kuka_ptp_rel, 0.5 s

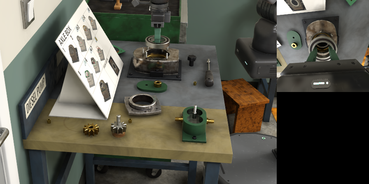R joints -23 39 80 0 61 33, 567 143 974, -1 -1 -100, -17 -99 1, 40. Torso joints 475. Base. Camera 775 1700 1608, -8 -87 -48, -100 8 2

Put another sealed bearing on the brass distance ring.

PTP_REL {A1 -0.27, A2 0.44, A3 -0.02, A4 -0.01, A5 -0.42, A6 0.27}
GRIP(53.0)
